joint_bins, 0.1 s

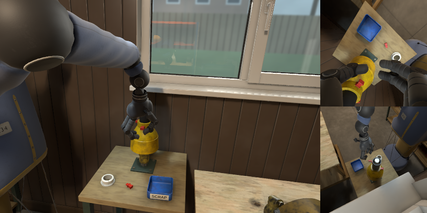R joints 119 18 -101 111 -68 24 -26, 644 112 951, -1 18 -98, -83 -54 -9, 24, tips 0 -24 159, 15 23 160, -15 22 160. Torso joints 493. Base. Camera 768 -661 1340, -5 95 -31, 100 7 4

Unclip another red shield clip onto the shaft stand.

128 125 130 124 127 129 136 41 128 128 128 128 128 128 128 128 128 128 128 128 128
